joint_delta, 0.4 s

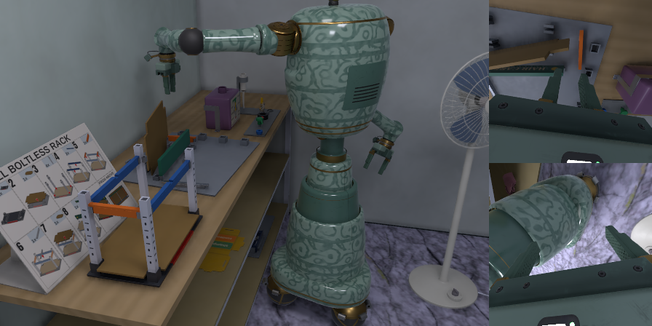R joints 22 -5 116 64 125 98 46, 77 -342 599, -1 49 -87, 1 -87 -49, 110. L joints 111 81 -113 89 -119 101 11, 412 534 1050, -1 0 -100, 57 -82 -1, 29. Torso joints 398. Base. Camera -1336 1178 1566, 79 -45 -42, -50 -87 -2

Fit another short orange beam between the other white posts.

R502495499513497511493500 L413437443495581309737500 T497
